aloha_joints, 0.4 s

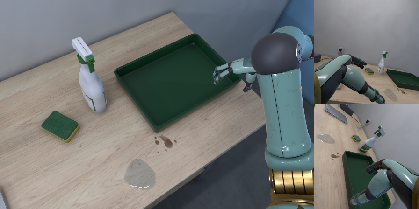R joints 146 27 -102 114 -102 87 41, 167 -457 180, 6 -1 -100, 99 -9 6, 73, tips 13 -4 104, 18 81 105, 3 83 105. L joints 140 44 9 109 59 -50 -79, 384 89 221, -25 -87 -42, -89 38 -26, 81, tips 13 10 103, 18 -89 104, 3 -89 105. Torso joints 728. Camera 328 -4 736, 4 -53 -85, -98 -18 6
[2.447, 0.766, 0.163, 1.909, 1.024, -0.865, -1.384, 1.00, 0.013, 0.010, 0.103, 0.018, -0.089, 0.104, 0.003, -0.089, 0.105, 2.557, 0.479, -1.788, 1.981, -1.778, 1.514, 0.714, 0.90, 0.013, -0.004, 0.104, 0.018, 0.081, 0.105, 0.003, 0.083, 0.105, 0.728]

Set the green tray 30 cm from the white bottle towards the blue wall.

[2.446, 0.766, 0.163, 1.908, 1.024, -0.866, -1.383, 1.00, 0.013, 0.010, 0.103, 0.018, -0.089, 0.104, 0.003, -0.089, 0.105, 2.650, 0.598, -1.662, 2.235, -1.372, 1.404, 0.507, 0.58, 0.013, 0.009, 0.105, 0.018, 0.070, 0.106, 0.003, 0.073, 0.105, 0.728]
